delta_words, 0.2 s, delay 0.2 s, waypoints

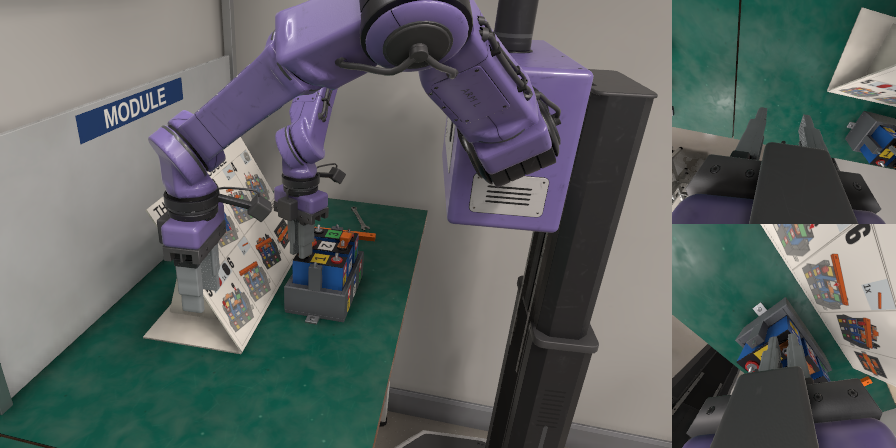R -53 501 917, 0 100 0, -78 0 62, 13. L -177 422 640, 0 100 0, 18 0 98, 46. Base. Camera 1435, 1 44 90, 100 -3 0

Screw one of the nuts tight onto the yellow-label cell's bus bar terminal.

R right 10 near 2 ccw 61 close 1 L down 1 cw 1 B500500501
